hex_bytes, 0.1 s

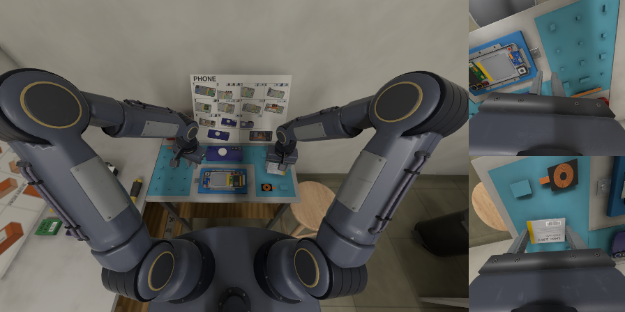R 180 656 382, 0 100 0, -99 0 16, 74. L -169 615 370, -8 100 0, -92 -7 40, 17. Base. Head 0 56. Camera 1444, 0 83 56, 100 0 0

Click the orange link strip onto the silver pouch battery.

8358847767FB7E87E46197E58848037D880A8EFD80800800800800800
